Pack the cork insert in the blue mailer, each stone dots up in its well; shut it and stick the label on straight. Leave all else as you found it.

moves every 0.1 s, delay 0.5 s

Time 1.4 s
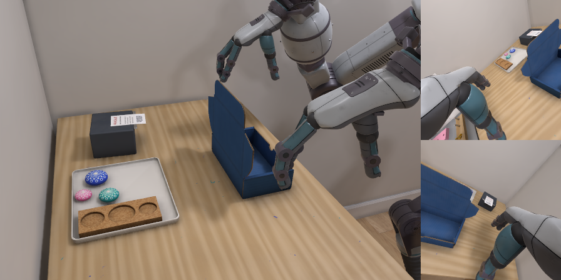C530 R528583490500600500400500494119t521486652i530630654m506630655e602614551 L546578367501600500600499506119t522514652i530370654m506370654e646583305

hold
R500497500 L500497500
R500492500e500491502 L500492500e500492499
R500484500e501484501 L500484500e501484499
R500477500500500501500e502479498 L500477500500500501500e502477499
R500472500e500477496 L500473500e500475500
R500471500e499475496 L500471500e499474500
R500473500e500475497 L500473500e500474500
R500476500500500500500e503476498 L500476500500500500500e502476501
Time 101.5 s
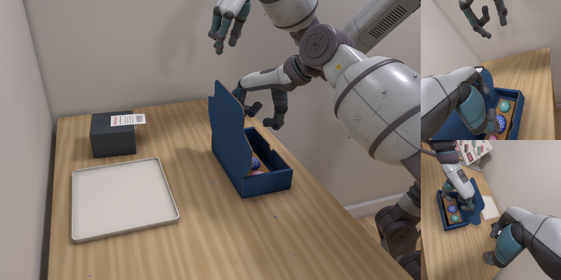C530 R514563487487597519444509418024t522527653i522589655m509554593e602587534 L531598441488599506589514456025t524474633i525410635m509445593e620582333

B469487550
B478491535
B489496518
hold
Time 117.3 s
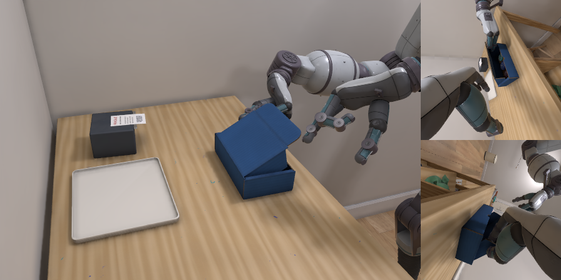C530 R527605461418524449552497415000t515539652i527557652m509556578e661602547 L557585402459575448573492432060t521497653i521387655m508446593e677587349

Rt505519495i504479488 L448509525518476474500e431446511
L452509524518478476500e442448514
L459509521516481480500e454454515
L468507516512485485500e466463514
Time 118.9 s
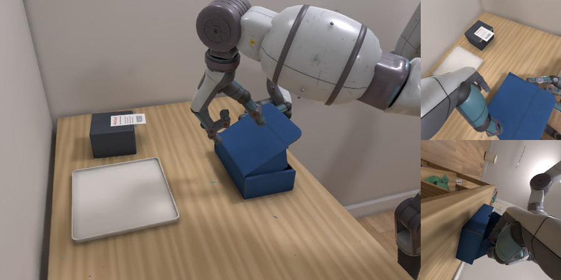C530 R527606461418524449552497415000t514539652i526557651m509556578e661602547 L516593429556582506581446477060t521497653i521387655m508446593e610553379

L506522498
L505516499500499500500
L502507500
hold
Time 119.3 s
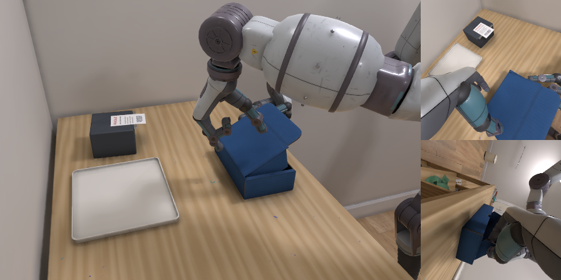C530 R527606461418524449552497415000t514539652i526557651m509556578e661602547 L517600428556582506581446479060t521497653i521387655m508446593e612554376

hold
Rt503514496i503484491
Rt501505499i501494498 L500501500
Rt500499500i500501500
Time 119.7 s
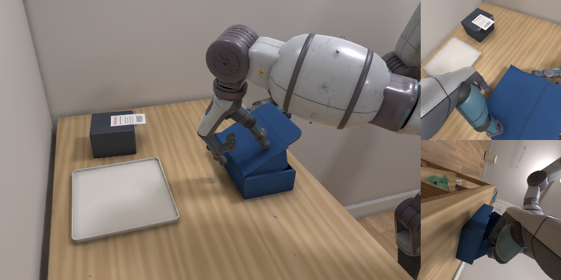C530 R527606461418524449552497415000t514539652i526557651m509556578e661602547 L519607428556583508582446480060t521497653i521387655m508446593e615558375

hold
Rt500499500i500501499
hold
Rt501497500i500502500
Rt503494500i498512501m500499504
Rt506494500i497517502m500498508
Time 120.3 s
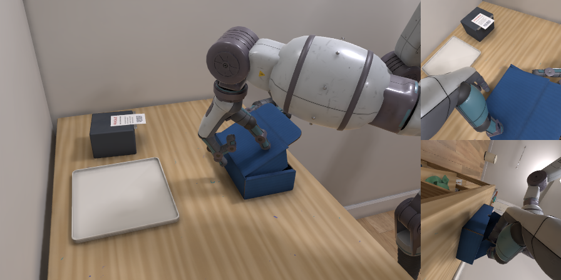C530 R527606461418524449552497415000t513538653i526559652m509556578e661602547 L519607428556583507582446480060t521497653i521387655m508446593e615558375

Rt506498501i498515503m500497507
R502500500t504502500i498509502m500501506
R513497504t502504500i499504501m500501505
R527493507t501504500m500502505
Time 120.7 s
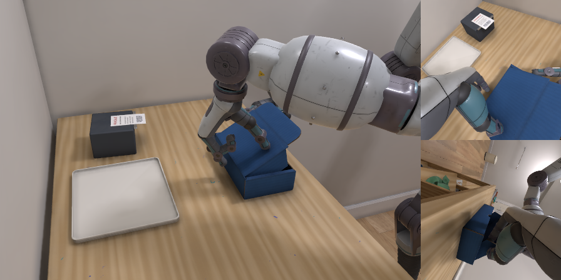C530 R527606461418525448553497415004t514535653i526562652m509556579e661602547 L519607427556583507582446480060t521497653i521387655m508446593e615558375

R541487508505499501500t501503500m500500503
R547481506512497503500i500501500m500500502e529489529
R544477496523495507500t501501500m500499502e510486533
R537475485533493510500e484487529
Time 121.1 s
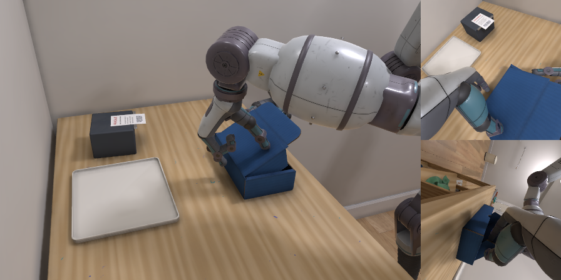C530 R529606462418525448553497415012t520534653i523578654m509555588e663602548 L519607427556583507582446480061t522497653i521387655m508446593e615558375

R526476475540492511500e457491515
R516478470542492511500e437498492
R505482465540493511500e429505467 Lt499499500
R499487462537494510500e426505453
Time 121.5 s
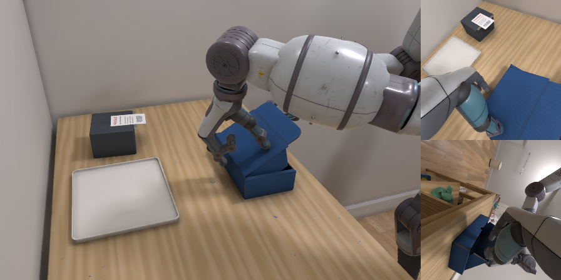C530 R547599464418529451555515418010t521536653i523579654m509555592e673598559 L519607428556583507582446480061t521497653i521387655m508446593e615557375

R496488463532495508500e428499451
R496489469527496506500e439494456
R497494478519497504500e459494467
R498497490
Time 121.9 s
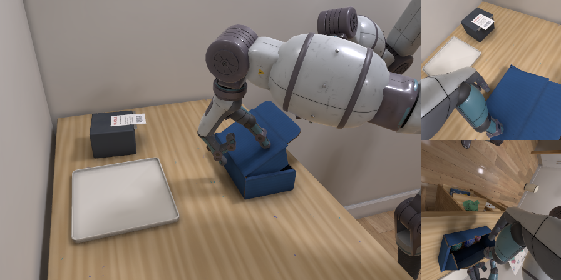C530 R555590453417540462555565448010t521537653i523579655m509554593e652597557 L519607428556582507582446480062t522498653i521387655m508446593e615557375

R500499497502499500500
Lt500498500
R500500500500500500500
hold
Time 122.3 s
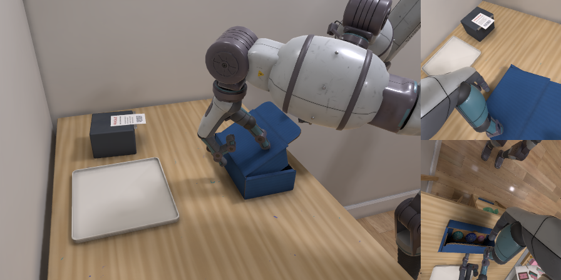C530 R553586440414544474549585480010t521537653i523579655m509554593e628595541 L519607427556582507582446480061t521498653i521387655m508446593e615557375

hold
R494506500t500502500i500498500
R489512500500499501500t500503500
R487513500t501511497i501490497m500500497
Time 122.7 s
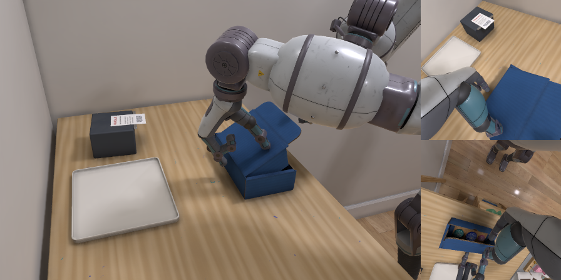C530 R553586440414544474549585482010t521537653i523579655m509554593e627595540 L519607428556582507582446480061t520497653i521387655m508446593e615557375

R488510499499499501500t500501500i500499500m500500501
R488508498t500505499i500496499m500500499
R490507498t501510497i502491497m500500497
R494504499t500497501i500503501m500500501 Lt501498500
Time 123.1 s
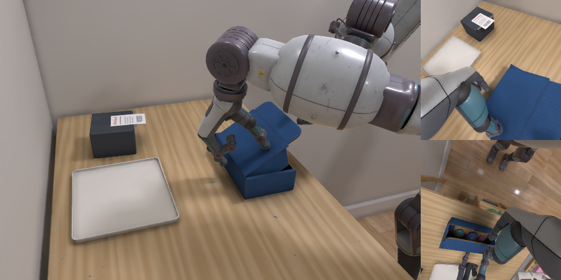C530 R551588440414544474549586482008t521538653i523578655m509554593e627595540 L519607427556582507582446480061t521497653i521387655m508446593e615557375

R498502500t500502500i500499500m499500500
Rt499491503i498509503m500500503 Lt501499500
Rt500495501i499504501 Lt501500500
Rt499498501i499503501
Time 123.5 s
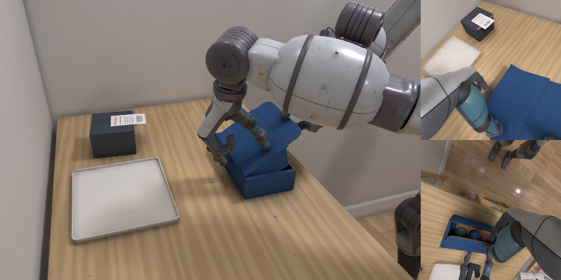C530 R546592439414543473548586482000t522545652i524572653m509554591e626594541 L519607427556582507582446480061t521497653i521387655m508446593e615557375

Rt500505500i500497500
hold
Rt500505500i500496500
Rt500505500i500496500
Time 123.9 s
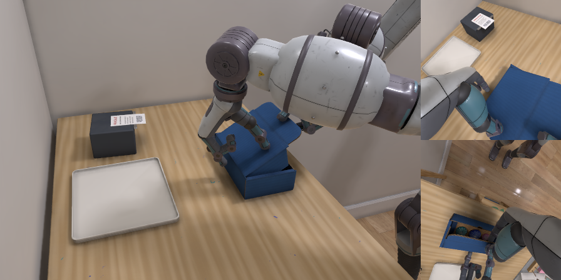C530 R546592439414543473548586482004t521541653i524576655m509554592e626594542 L519607427556582507582446480060t521497653i521387655m508446593e615557375

Ri500496500
Rt500499500i500496500
Ri500496500 Lt500501501
R500501500500500502500i500496500
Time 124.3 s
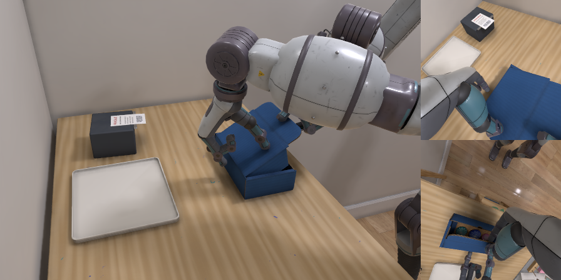C530 R546592439414543473548586482000t521545653i524573655m509554593e626594542 L519607427556583507582446480060t521497653i521387655m508446593e615557375

R500503500497500511500t500502499i500498500e518504512 L499499500499501498500
R501505500493500521500t501511497i501492497m500500498 L499498500499502495500
R503508501491500529500t502520493i503484493m500499496 L499498502498503494500
R503510502490500532500t503525491i504479490 L499497502498503494500t500500499
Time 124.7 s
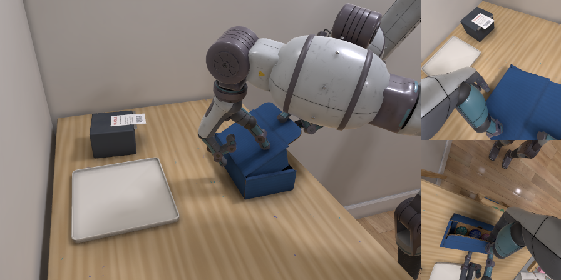C530 R546592439414543473548586482000t521545654i524569655m509554593e626594542 L519607428556583507582446480060t522497653i521387655m508446593e615557375

R503511501490500530500m500500496e556506522 L499496502498503494500
R501511499491499527500m500500496e553507510 L499498500498502495500
R499511498493499523500m500500496 L500499500499502497500
R497511498495499518500i502480491m500500496
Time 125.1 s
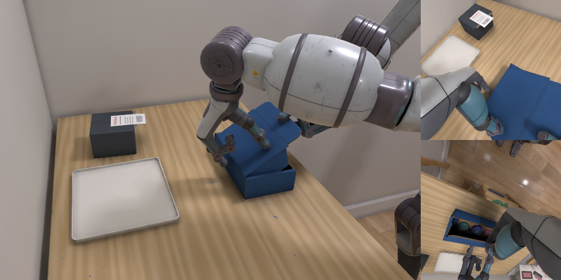C530 R545593439406518472525594475000t521547653i525566654m509554591e637596550 L519607427561579505578441479061t522498654i521387655m508446593e612555378

R495511498497500512500 Li501503500
R494511498498500507500m500500496 Li501505500
R494511498
R494510499t505523492i503481492m500500497 Li502508501
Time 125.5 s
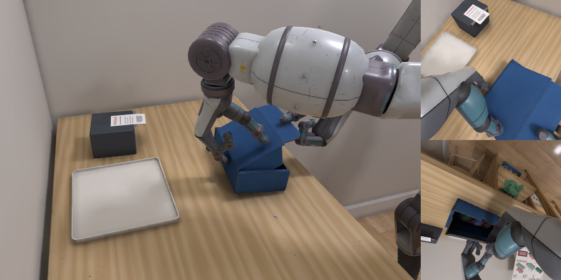C530 R545596439407478472489593464000t521547653i527566654m509554586e657599555 L519605428566575501573436478062t522498653i521384655m508446593e608550382

R493510499m500501498 Li502510501
R491509498500500499500 L501500501i502512502
R489508498501500497500t506525491i503484493m500502498 Li503514502
R489508498502500496500 Li503516502
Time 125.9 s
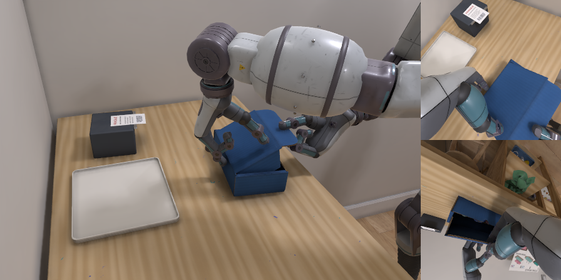C530 R544600438410467473479590461000t520547653i525565654m509554582e664600552 L519606427566575501573436478064t522498653i520381653m508446593e608550382

R490506499t507526490i502488494 Li504519503
Rt505525490i503485493 Li504521503
R494501500500500499500 Li505522503
Li505524503
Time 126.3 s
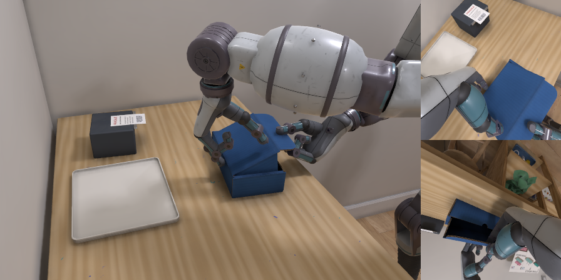C530 R542603437409468472480590461000t519545654i526561653m509555579e663601551 L518605427566576501574436478065t522498653i519378653m508446593e608550382

Li505525503
Li505526503
Rt506522493i501483492 Li505527502
Li505526502
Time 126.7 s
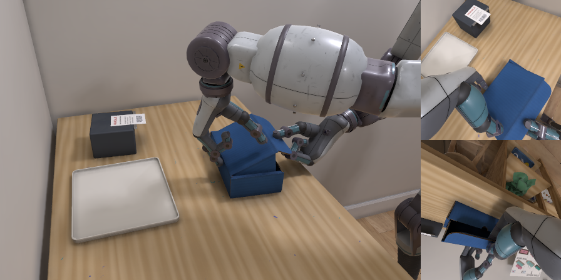C530 R541604437409470472482591462000t519547653i528562653m509556578e661600551 L518605427565576501574437478065t522498653i519378653m508446593e608550381

Li504526501
Rt507522492i493484491 Li504526501
Li504527501
Rt509522492i494483491
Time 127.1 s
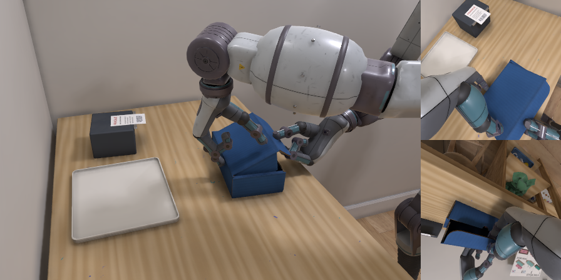C530 R541604437409471472483591462000t518548652i530563653m509556578e661600551 L518606427565576501574436479063t522498653i521383654m508446593e608550381

Rt513522493i499483492
Li503525500
Rt516522492i502484492 Li503525500
Ri498482491
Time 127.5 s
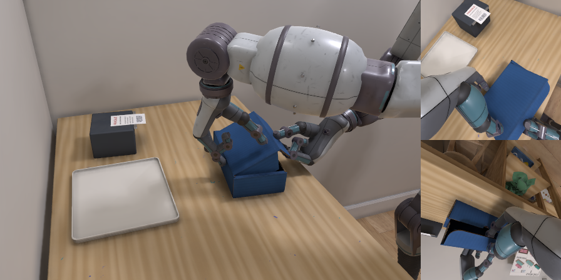C530 R541604437409470472482591461000t515548652i530562653m509556578e661600551 L518606427565576501574436479062t522498653i522385655m508446593e608550382

Rt507523492i495486493
R496502499502501495500t504515495i494488494
R500501497505501486500t504503500i504497499 Li503524500
R503501495508501477500t504499501i506499500
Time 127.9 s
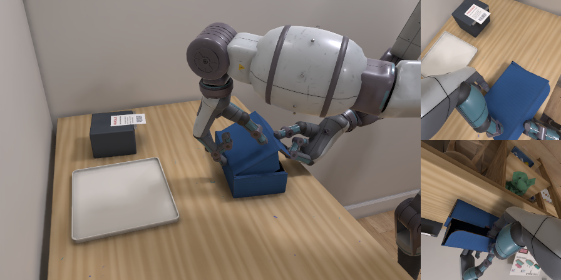C530 R541604437409470471482591461000t517548652i534561653m509556578e661600551 L518606427565576501574436478061t522498653i522387655m508446593e608550382

R502501497509501472500i505500500e454493496 Li503522500
R499501498509500473500t504502500i502501500
R498500499508500476500t504503499i501500499 Li502517500
R497500500506500480500t507502499i498505500m500499505 Li502516500
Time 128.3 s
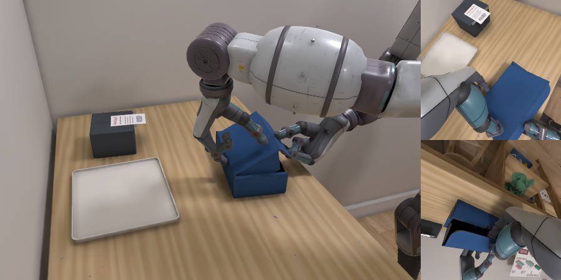C530 R542604436407477471489592463000t514547652i530562653m509556578e657599553 L518606427565576501574436478060t522498653i522389655m508446593e608550382

R495501500504500488500t509500499i492512501m500498509 Li502516500
Rt511496499i488518501m500499510 Li502515500
Rt513495499i488515500m500500509 Li502514500
Rt513496500i494506500
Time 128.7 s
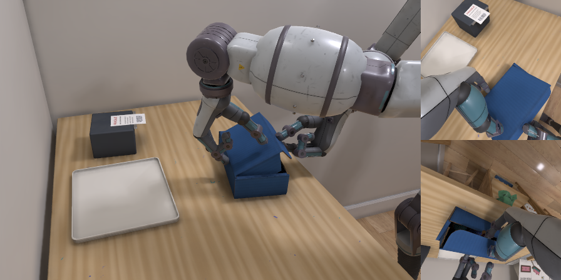C530 R544605436405513471521594474001t513539654i536565654m509556578e641597551 L518606427566576501574436478059t522498653i522392655m508446593e608550382

Rt511499500m500500504 Li503513500
Rt506498500i499501500 Li503512500
Rt500505500i500496499m499500500 Li503511500
Rt498506500m500500498 Li502510501
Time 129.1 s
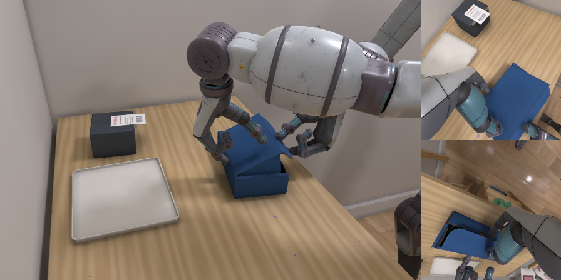C530 R544606436407523471530593477013t518534652i525582655m509554589e637596549 L518606427565576501574436478059t522498653i521391655m508446593e608550382

Rm500500497 Li502510501
Rm500500497 Li502509501
R496502499500500499500
Rt499501500 Li502509501
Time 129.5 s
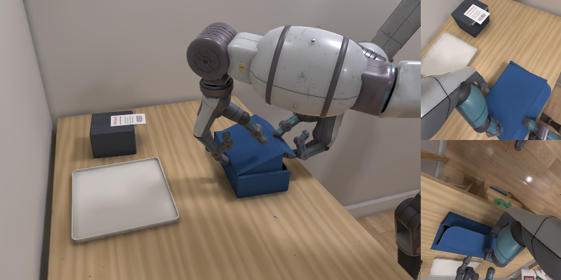C530 R544606436407524471531592477015t524533652i523583654m509554592e636596549 L518606427566575501574436478059t522498653i522391655m508446593e608550382

Rm500500499 Li502508501
hold
L502501501501500500500i502508501
R498500499 L504502501502498503500i502507501
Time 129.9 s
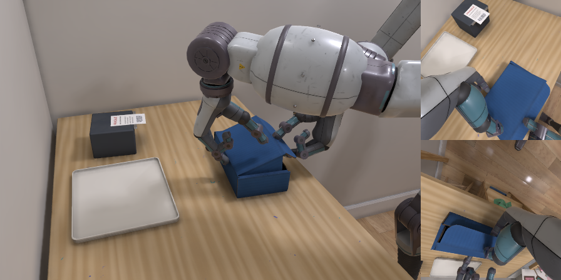C530 R544606436407524471531592477009t523537652i523580654m509555589e636596549 L518605427566575501574436478060t522498653i522390655m508446593e608550382

R499499499m500500499 L505504501503497506500
R500497500500500500500 L506504501503497507500i501506500
R501495500500500502500 L506504501503497507500i501505500
R501494501499500504500t500502500i500499500 Li501503500
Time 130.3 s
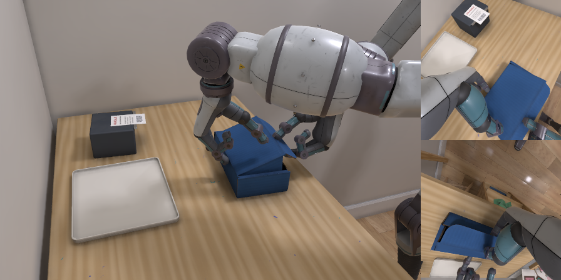C530 R544606436407524471531592477009t523538652i523579654m509555588e636596549 L518605428565576501574436478060t522498653i522389655m508446593e608550381

R500496500498500504500e507502501 L501501501i501500500
R500498500499500502500t500502500i500499500m500500499 L500500501500500500500i500499500
Rt499496501i499504501m500500503 Li500497500
Rt499496502i499503501m500500503 Li499497500
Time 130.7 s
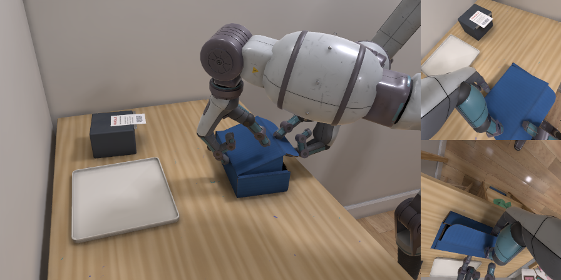C530 R544605436407523471530593477009t522538652i524579654m509555588e636596549 L520607428557582507581445480058t522498653i522393655m508446593e614557376

Rt499495502 Li499496500
R500500500m500500503 Li499496499
R499499501500500501500 L500500500
R498498502499500503500 L500499498
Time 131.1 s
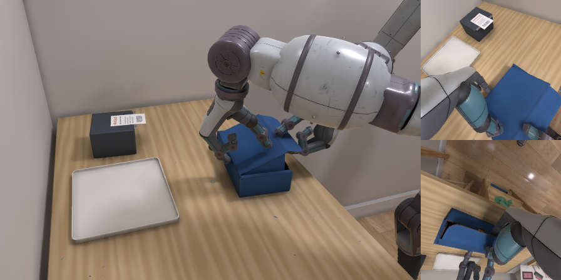C530 R544603436406519471527593476008t522538652i523579654m509555587e638596549 L520607428556583507582446480058t522498653i523392655m508446593e615558375

R499496502498500507500t501501499m500500501
R501493501497500510500
R504493501497500512500t501502499 L501500500
R507495502496500513500
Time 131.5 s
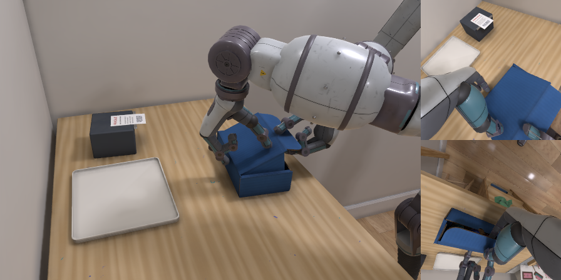C530 R544603436406519471526593476015t521533654i523581655m509554592e638596550 L520607428556582507582446480061t522498653i522387654m508446593e615558375

R508499502496500512500
R509502502496500511500 Lt500499500
R507503501498500507500
R504502501499500503500
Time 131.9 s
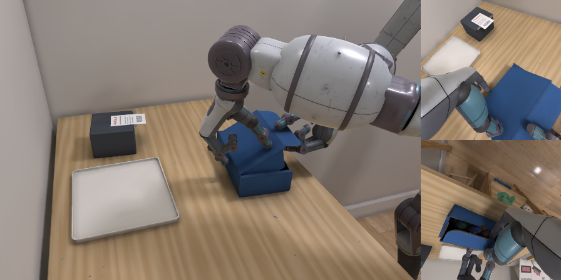C530 R544600437404506471514595472014t521534653i523581655m509554592e643597553 L520607428556582507582446480061t522498653i522387654m508446593e615558375

hold
hold
hold
hold
